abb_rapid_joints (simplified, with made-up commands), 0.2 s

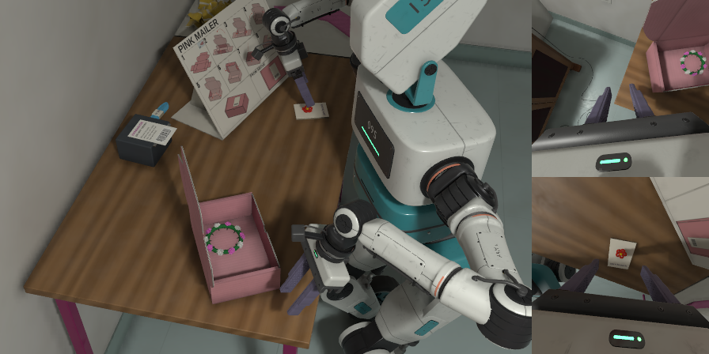R joints 67 119 -75 127 -78 100 17, 130 -484 80, -36 4 -93, -14 -99 1, 99. L joints 134 71 -122 138 -94 72 66, 404 252 146, 41 -8 -91, -1 -100 9, 43. Torso joints 252. Base. Camera 657 975 1247, -19 -69 -70, -96 27 0
T_ROB_R: MoveAbsJ [67.4,119.2,-74.8,127.2,-78.4,100.2,16.8], v10, fine, tool0;
T_ROB_R: g_MoveTo 99.4;
T_ROB_L: MoveAbsJ [133.8,71.3,-121.8,137.5,-93.6,72.1,66.3], v10, fine, tool0;
T_ROB_L: g_MoveTo 42.8;
Set_torso [251.9];
Set_base [0.0,0.0,0.0];

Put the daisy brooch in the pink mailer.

T_ROB_R: MoveAbsJ [66.0,119.5,-79.1,127.9,-81.1,95.2,17.0], v150, fine, tool0;
Set_base [-0.1,0.0,0.0];
